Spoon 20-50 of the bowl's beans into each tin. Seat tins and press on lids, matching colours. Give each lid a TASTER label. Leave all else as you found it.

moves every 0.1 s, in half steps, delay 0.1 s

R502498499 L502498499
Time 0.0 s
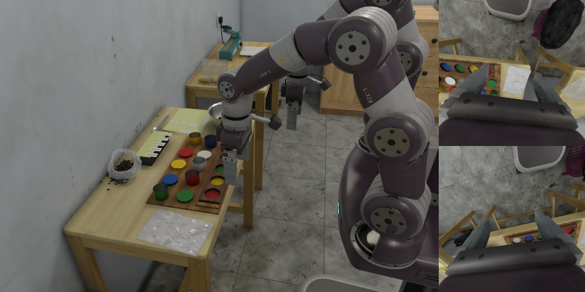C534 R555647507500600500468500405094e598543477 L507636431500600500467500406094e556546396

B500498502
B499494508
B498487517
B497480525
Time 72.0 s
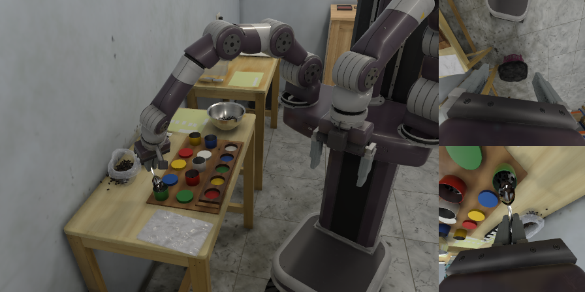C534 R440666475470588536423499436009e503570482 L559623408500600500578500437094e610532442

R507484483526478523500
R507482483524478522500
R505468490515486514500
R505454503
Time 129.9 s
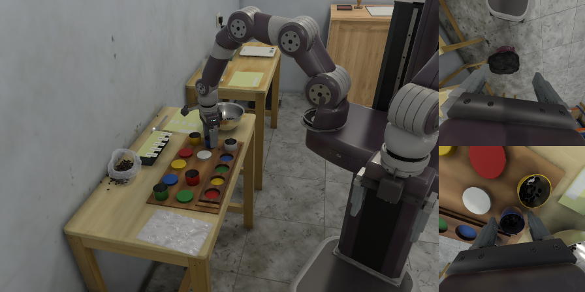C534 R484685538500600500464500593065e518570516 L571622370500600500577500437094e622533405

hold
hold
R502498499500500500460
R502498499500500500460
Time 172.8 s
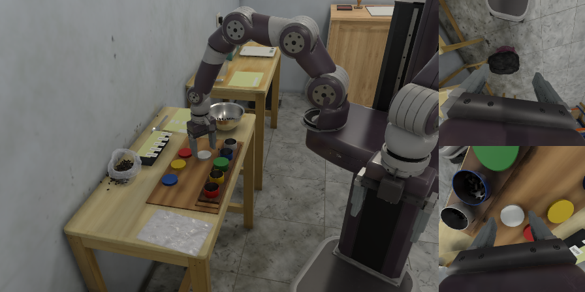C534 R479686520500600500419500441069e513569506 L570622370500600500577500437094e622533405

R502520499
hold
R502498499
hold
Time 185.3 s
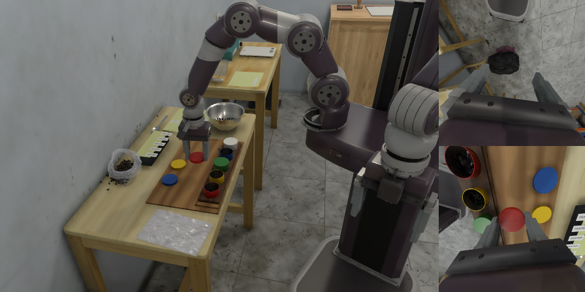C534 R477673490499600501400499508053e516556485 L570622370500600500577500437094e621533405

R541500416499464498500
R537500428500468500500
R524500455498480501500
hold
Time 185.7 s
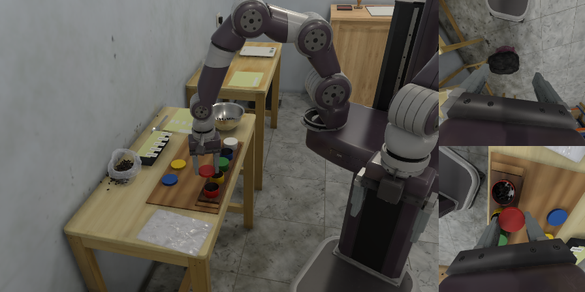C534 R485673474500600501402500483053e518554477 L570623370500600500577500437094e621533405

R503498497
hold
R502498499
hold
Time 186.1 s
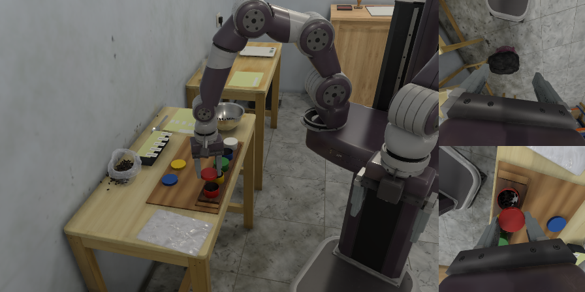C534 R485673473500600500402500482053e518554476 L570623370500600500577500437094e621533405

hold
R503502491502500487500
R502504479504500474500
R501506475506500471500
R503506474506500471500
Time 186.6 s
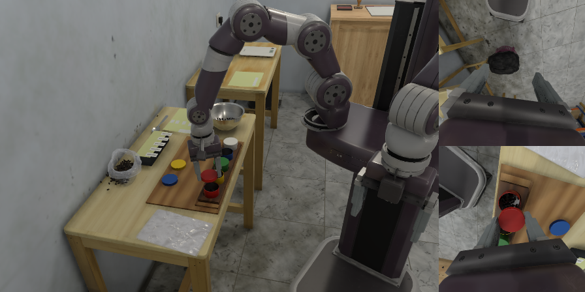C534 R486674470513599502402513482053e513558473 L570622370500600500577500437094e622533405

R503506474505500469500
R503506476504500472500
R502508487503500476500
R503510495503500482500
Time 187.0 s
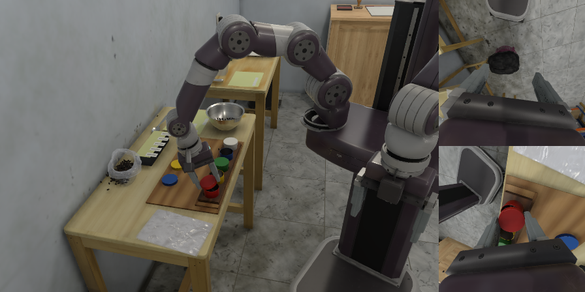C534 R486676465534594506408534483053e506567469 L570623370500600500577500437094e622533405

R508508500500500494500
R513504502498500507500
R511502503496500520500
R507504502495500531500
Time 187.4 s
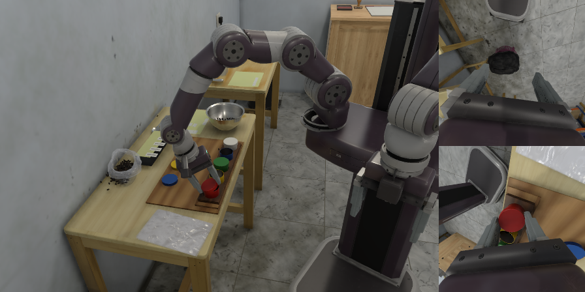C534 R487678465535593506408536483053e507566469 L570623370500600500577500437094e622533405

R507506502494500535500
R506504500494500535500
R504504501493500533500
R502506501496500526500
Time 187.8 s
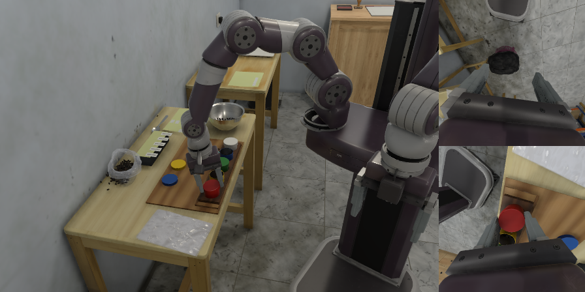C534 R488680465510599502402510482053e514560471 L570622370500600500577500437094e622533405

R502504501498500515500
hold
R502502499500500500500
hold
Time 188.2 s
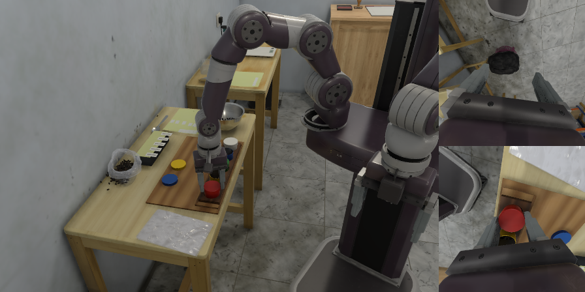C534 R488680465500600500402500481053e516559471 L571623370500600500577500437094e621533405

R502502499500500500510
hold
hold
hold
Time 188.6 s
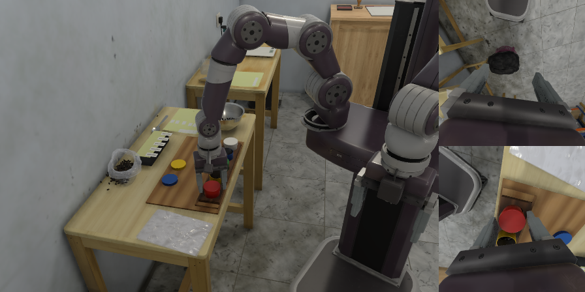C534 R488681465500600500402500481063e515559471 L570623370500600500577500437094e621533405

R502494501
R504482501
R504468499
R504472499
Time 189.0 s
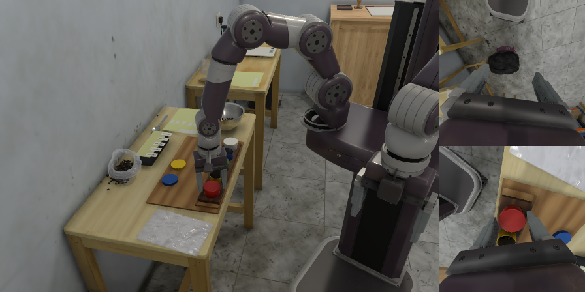C534 R488678465500600500402500481063e517556471 L570622370500600500577500437094e622533405

R502486499500500500466
R500500500
R502510499
R502518501
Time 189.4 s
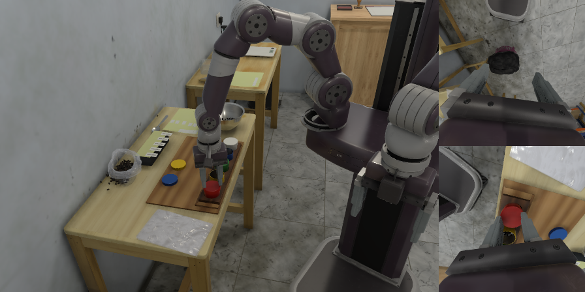C534 R488677465500600500402500481029e518556471 L570623370500600500577500437094e621533405

R502520501
R502522501
R502528501
R502528501
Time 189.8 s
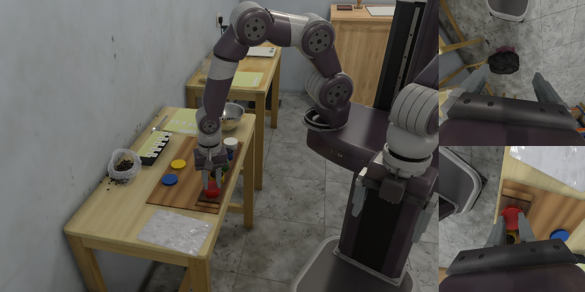C534 R488678465499600500402499481029e516558471 L571622370499600500577501437094e621533405

hold
hold
R502512501
R501496502
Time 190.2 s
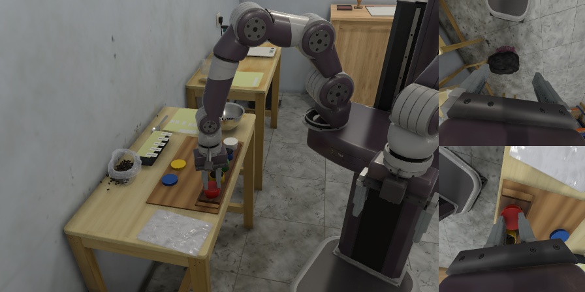C534 R488678465499600500402499481029e517557471 L571623370499600500577501437094e621533404

R490482509
R475472520500500500540
R452478534
R432492546
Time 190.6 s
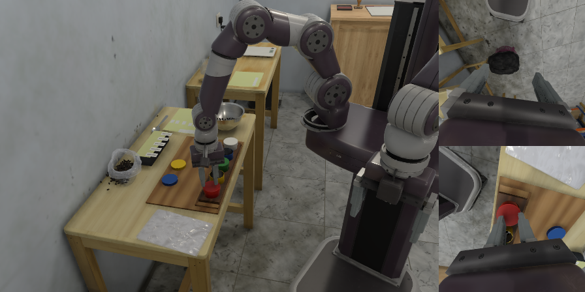C534 R484675468500600500402500481056e516556474 L570622370500600500577500437094e622533405

R422500551
R420500552
R420500552
R423500551
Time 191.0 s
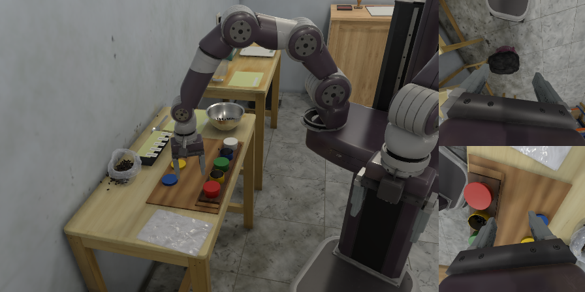C534 R466675478501600500402501481069e508563481 L570622370500600500577500437094e622533405

R429500547501498502500
R437498540
R461498524
R488498510
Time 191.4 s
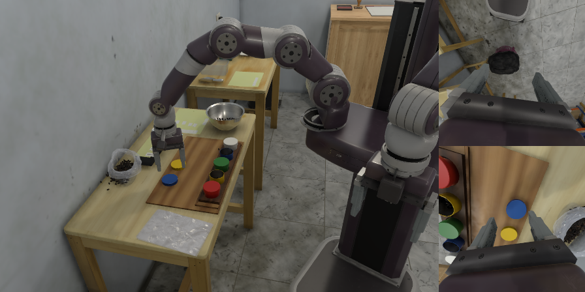C534 R451675488501600499402501481069e503571485 L570622370500600500577500437094e622533405

hold
hold
R502498499
hold
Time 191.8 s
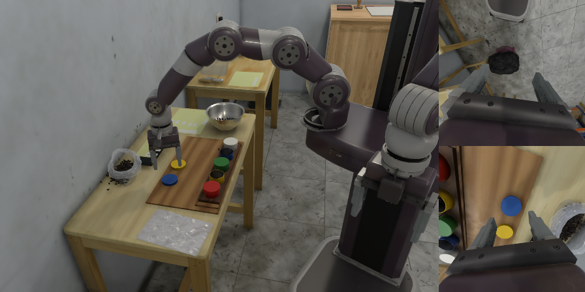C534 R451675488500600500402500481069e503571486 L571622370500600500577500437094e622533405

hold
hold
R504512493
R505530484
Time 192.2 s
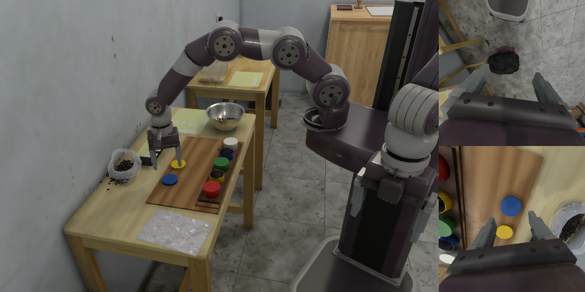C534 R451676488500600500402500481069e502572485 L571622370500600500577500437094e622533405

R505540484
R503542491
R503538495
R502532499
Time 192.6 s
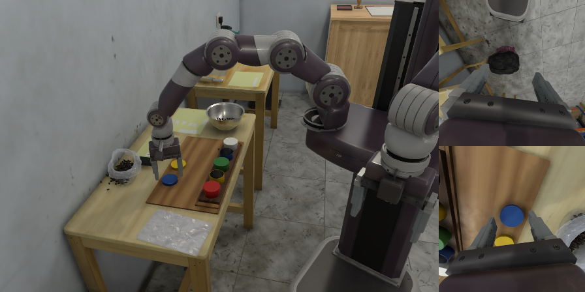C534 R451686485500600500402500481069e500578484 L570622370500600500577500437094e622533405

R502520501
hold
hold
R502496499500500500460
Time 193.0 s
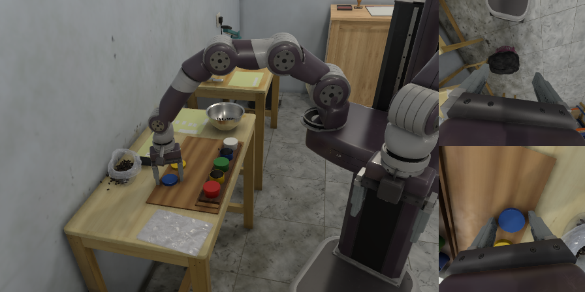C534 R451688485500600500402500481069e499580484 L570622370500600500577500437094e622533405

R502498499500500500460
R502498499500500500460
R502498499500500500490
R502498501500500500490
R502498501500500500490
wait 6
R504498501
hold
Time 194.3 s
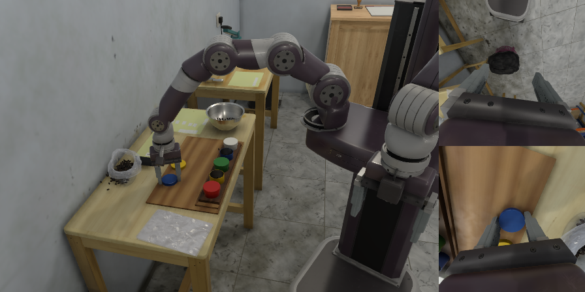C534 R451688485500600500402500481053e499580484 L570622370500600500577500437094e622533405

hold
hold
R502470501
R505440503
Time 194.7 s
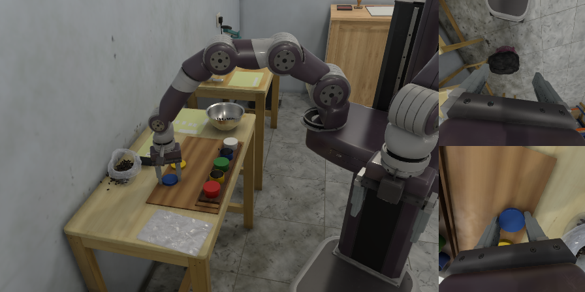C534 R451686485500600500402500481053e500578484 L570623370500600500577500437094e622533405

R523424514500508500500
R542428529500514500500
R565456543500522500500
R582484554500528500500
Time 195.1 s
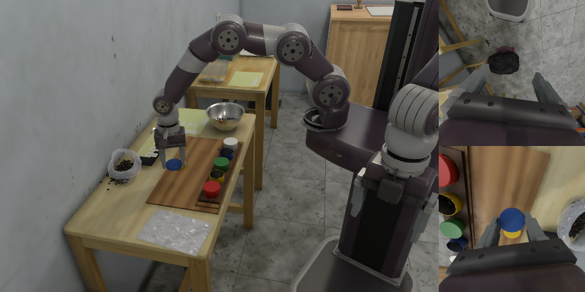C534 R460673491499600500400499491053e508564487 L571622370500600500577500437094e622533405

R587498559499530498500
R590500560499530498500
R590500560502530499500
R590500560502530499500
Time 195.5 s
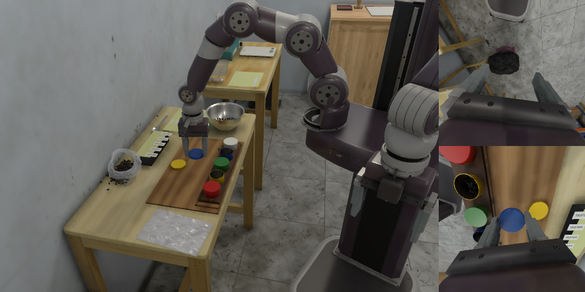C534 R478673504499600499401499513053e516557495 L570622370500600500577500437094e621533405

R590500560501530498500
R590500560501530498500
R585500558501528498500
R576500550502524499500
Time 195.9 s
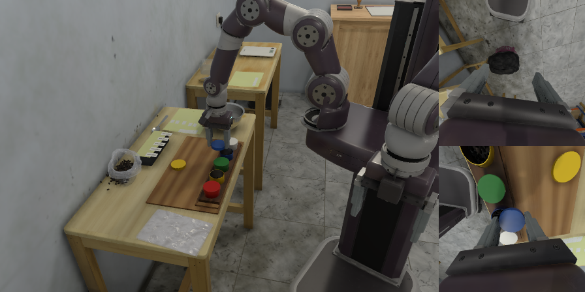C534 R497673517500600499406500534053e525553504 L571622370500600500577500437094e621533404

R547500530502516499500
R518498511
hold
hold
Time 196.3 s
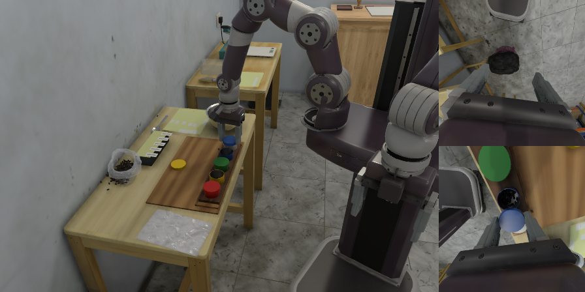C534 R503673521500600500409500541053e528552506 L570622370500600500577500437094e621533405

hold
hold
R495502491495500489500
R488506481489500476500
R484506476487500472500
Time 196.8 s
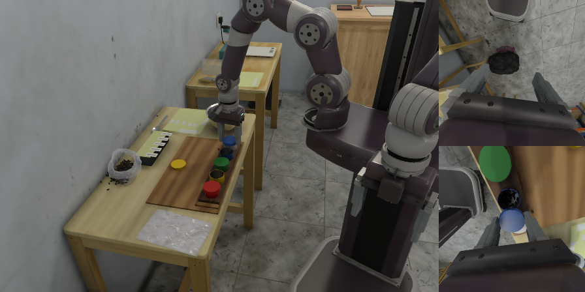C534 R501674519509600496409510541053e524555506 L571622370500600500577500437094e622533405

R485506477487500472500
R487504477487500472500
R489504476488500474500
R493508485489500478500
